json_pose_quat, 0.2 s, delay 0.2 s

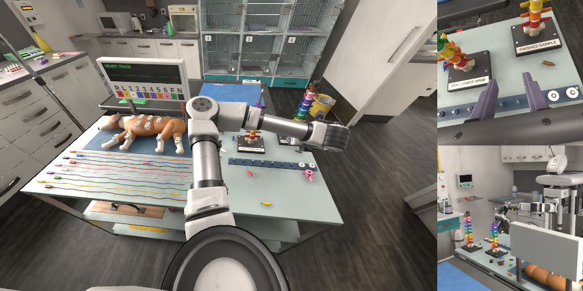R 727 -270 174, 71 2 -71, 2 -100 0, 38. Base. Camera 250 8 607, 69 7 -72, 10 -100 0
{"arm": {"position": [0.727, -0.270, 0.174], "rotation": [0.006, -0.924, -0.009, -0.382], "gripper": 0.038}, "base": [0.000, 0.000, 0.000]}

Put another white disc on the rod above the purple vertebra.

{"arm": {"position": [0.700, -0.337, 0.109], "rotation": [0.004, -0.924, -0.005, -0.382]}}
